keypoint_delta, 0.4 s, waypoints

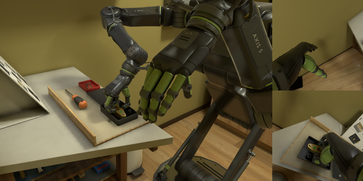R -56 440 708, 6 100 -8, -81 0 -58, 15, tips 17 26 107, 17 66 108, 6 45 63, -10 42 56, -22 42 51. L 64 205 371, 0 100 0, 80 0 60, 96, tips 15 12 123, 21 -106 124, 4 -106 125, -13 -107 122, -28 -104 102. Base. Camera 470, 1 44 90, 100 -2 0

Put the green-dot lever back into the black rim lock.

R500500500503499503496499498t500497500i500504500m500500500r500500501l501500500 L500500500 B500500500
